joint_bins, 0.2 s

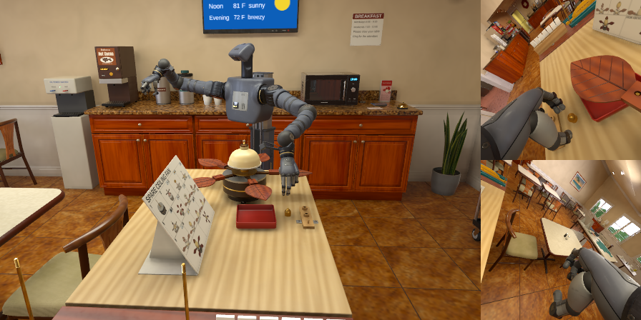R joints 112 77 -82 112 79 -77 35, 520 -369 1175, 17 0 -98, 98 1 17, 29, tips 16 16 107, 16 77 108, 6 44 74, -10 40 66, -22 39 59. L joints 66 67 -75 59 60 -50 45, 593 644 865, 0 1 -100, -75 -66 0, 42, tips 15 -18 124, 24 -75 125, 6 -75 126, -10 -40 66, -22 -39 60. Torso joints 673. Base. Camera 1705 1344 1437, -72 -61 -32, -64 76 -1

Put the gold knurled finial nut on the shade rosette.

128 128 128 129 128 128 128 79 128 128 128 128 128 128 128 128 128 128 128 128 128 128 128 125 108 131 85 137 139 111 111 128 128 128 128 128 128 128 128 128 128 128 128 128 128 128 128 128 128 128
